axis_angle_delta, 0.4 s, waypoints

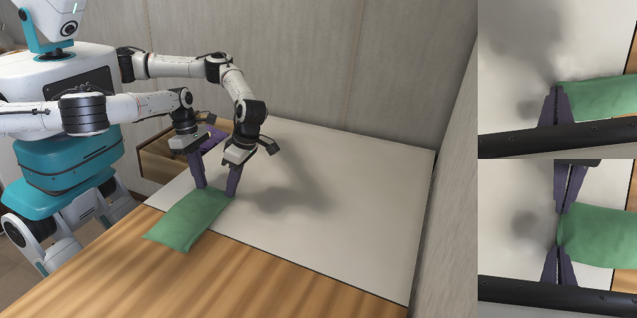R 404 136 816, 25 -4 -97, 4 -100 5, 4. L 500 143 816, -22 -7 -97, 7 -100 6, 3. Base. Camera 935 -567 1417, -43 75 -51, 87 49 -1

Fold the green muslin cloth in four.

right position: 0.0 -0.4 -0.2; rotation: -0.69 0.71 0.09 0.4; gripper: 0.0
left position: 0.0 -0.3 -0.1; rotation: 0.64 0.49 -0.59 0.1; gripper: 0.6
base: 0.0 0.0 0.0
